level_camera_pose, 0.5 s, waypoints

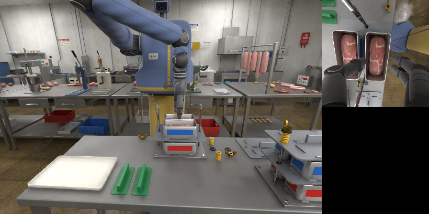R 90 295 800, -1 100 -1, 7 1 100, 69, tips 0 -37 177, 15 54 179, -15 55 179. Base. Camera 485, -1 31 95, 100 2 0
R523574450499600499507501600069t500500500i500500500m500500500 B500500500

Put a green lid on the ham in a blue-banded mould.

R522572450499600499509501600073t500502500i500504499m500504499
